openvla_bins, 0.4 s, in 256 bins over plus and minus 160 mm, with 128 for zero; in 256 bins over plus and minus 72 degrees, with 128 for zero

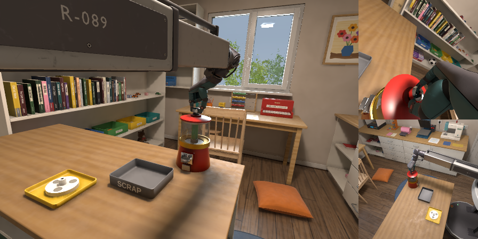R 71 -41 751, -3 97 24, -71 -19 68, 9, tips 15 28 121, 15 72 123, 7 32 71, -8 28 65, -17 31 57. Base. Camera 380, 4 -97 -24

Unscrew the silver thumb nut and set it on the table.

127 128 128 125 204 147 42 128 123 128 128 132 128 128 128 130 128 128 130 128 128 128 128 128 128
